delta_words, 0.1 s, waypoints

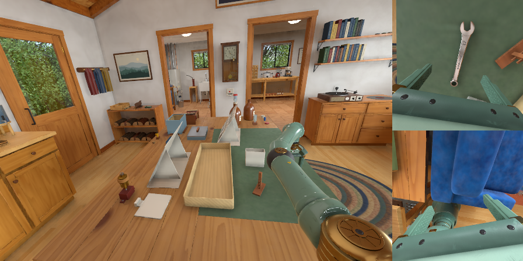R 752 360 -203, 0 100 0, 26 0 -97, 110. L 455 533 753, 1 100 1, -100 1 8, 110. Base. Camera 630, -3 36 93, 100 8 0

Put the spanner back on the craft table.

R up 1 open 1 L right 8 up 34 near 12 ccw 1 B500500500
